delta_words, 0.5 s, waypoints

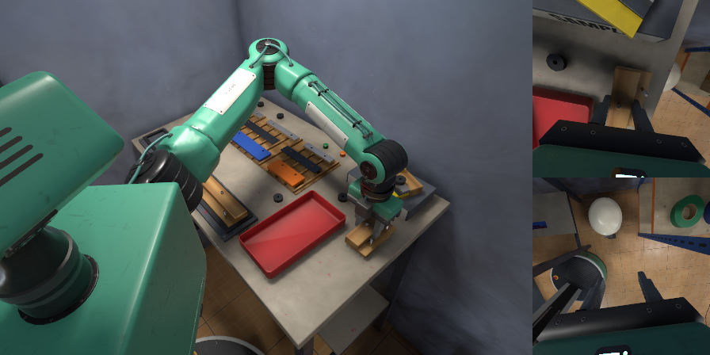R 297 532 0, 0 100 -1, 69 0 -73, 61. L 192 622 464, -1 100 -1, 63 0 -78, 39. Base. Camera 652, -6 68 73, 100 9 0

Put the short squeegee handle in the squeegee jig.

R right 0 L left 12 up 99 away 17 cw 6 close 10 B500500500
